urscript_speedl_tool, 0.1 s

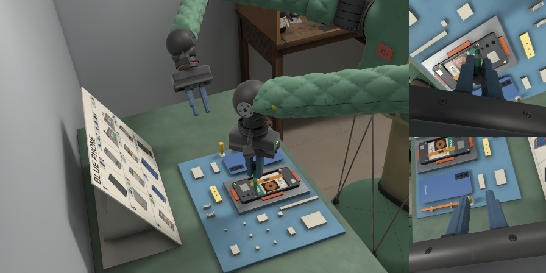R -78 671 1029, 22 71 -67, -95 0 -31, 24. L 52 711 793, 0 100 0, -90 0 44, 12. Camera 829, -6 60 80, 99 10 0

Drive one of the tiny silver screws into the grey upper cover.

speedl(in_tool([0.001, 0.000, 0.001, 0.00, 0.00, 0.00]), a=5) # right
rq_move(199) # right
speedl(in_tool([-0.007, 0.003, 0.002, -0.02, -0.02, 2.08]), a=5) # left
rq_move(255) # left
